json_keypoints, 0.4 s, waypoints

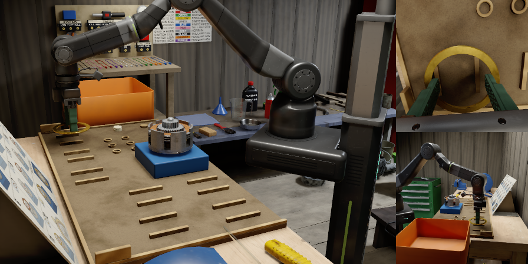R 632 379 944, 0 0 -100, -78 63 0, 64. Base. Camera -251 1359 1357, 41 -86 -32, -90 -43 2
{"arm": {"points": [632.5, 378.8, 1064.4, 665.1, 352.3, 944.4, 599.7, 405.2, 944.5]}, "base": [0.0, 0.0, 0.000]}

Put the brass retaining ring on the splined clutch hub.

{"arm": {"points": [553.4, 382.7, 1115.3, 586.8, 355.4, 995.3, 519.7, 409.6, 995.3]}}
